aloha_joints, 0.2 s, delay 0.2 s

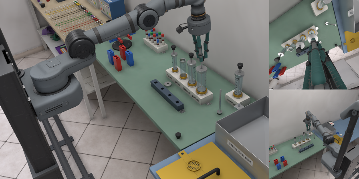R joints -7 17 74 18 -34 103 -55, 742 -78 257, 5 -5 -100, 24 -97 6, 24. Torso joints 903. Base. Camera -50 -1085 1069, 31 73 -60, 87 -48 -13
[-0.130, 0.292, 1.296, 0.306, -0.598, 1.793, -0.965, 0.19, 0.903, 0.000, 0.000, 0.000]

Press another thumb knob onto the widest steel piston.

[-0.174, 0.344, 1.320, 0.307, -0.584, 1.761, -0.960, 0.01, 0.903, 0.000, 0.000, 0.000]
